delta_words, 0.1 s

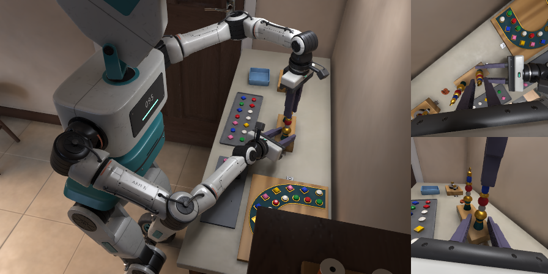R 290 939 978, 65 31 69, 73 0 -69, 46. L 289 826 977, 0 100 0, -65 0 -76, 26. Base. Camera 990, 0 70 72, 100 0 0

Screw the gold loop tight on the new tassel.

R right 0 tipaway 0 L right 0 tipaway 0 open 10 B500500500
